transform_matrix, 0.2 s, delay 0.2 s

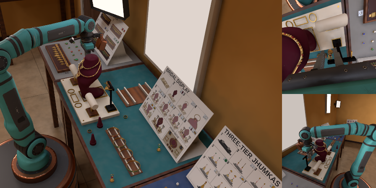R 390 316 171, 2 -7 -100, -34 94 -8, 27. Camera 473 -1267 1125, 12 79 -60, 99 -11 6
matrix: -0.942 -0.336 0.022 0.390 -0.336 0.939 -0.074 0.316 0.005 -0.077 -0.997 0.171; gripper: 0.027

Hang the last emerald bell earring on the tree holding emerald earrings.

matrix: -0.942 -0.336 0.023 0.428 -0.336 0.939 -0.072 0.301 0.002 -0.076 -0.997 0.231
